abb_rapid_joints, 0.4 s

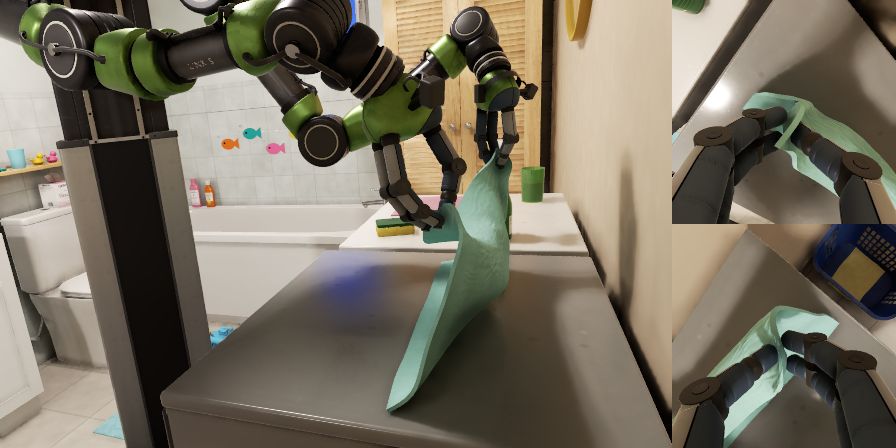R joints -36 61 33 35 -56 111, 701 290 1066, 27 13 -95, 0 -99 -14, 2, tips 0 -13 146, 12 6 147, -12 8 148. L joints 54 27 100 37 -103 133, 448 615 1067, 0 -1 -100, 99 -16 1, 0, tips 0 9 146, 12 -6 148, -12 -6 147. Torso joints 695. Camera 1120 -10 1191, -89 39 -25, 42 90 -9
T_ROB_R: MoveAbsJ [-36.3,60.8,32.8,34.9,-55.6,111.0], vmax, fine, tool0;
T_ROB_R: g_MoveTo 2.5;
T_ROB_R: Set_thumb [0.0,-12.6,146.3];
T_ROB_R: Set_index [11.5,6.4,147.2];
T_ROB_R: Set_middle [-11.5,7.6,148.1];
T_ROB_L: MoveAbsJ [54.1,26.7,99.9,36.6,-102.7,133.0], vmax, fine, tool0;
T_ROB_L: g_MoveTo 0.0;
T_ROB_L: Set_thumb [0.0,9.1,146.5];
T_ROB_L: Set_index [11.5,-6.2,148.0];
T_ROB_L: Set_middle [-11.5,-6.3,147.3];
Set_torso [695.1];

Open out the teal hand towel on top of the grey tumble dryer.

T_ROB_R: MoveAbsJ [-36.9,60.5,36.4,41.9,-43.3,96.0], vmax, fine, tool0;
T_ROB_R: g_MoveTo 0.0;
T_ROB_R: Set_thumb [0.0,-2.8,142.5];
T_ROB_R: Set_index [11.5,-0.7,144.1];
T_ROB_R: Set_middle [-11.5,-1.4,144.5];
T_ROB_L: MoveAbsJ [52.9,38.0,92.2,35.7,-104.2,136.9], vmax, fine, tool0;
T_ROB_L: Set_thumb [0.0,-0.7,142.6];
T_ROB_L: Set_index [11.5,2.7,144.0];
T_ROB_L: Set_middle [-11.5,0.3,144.6];
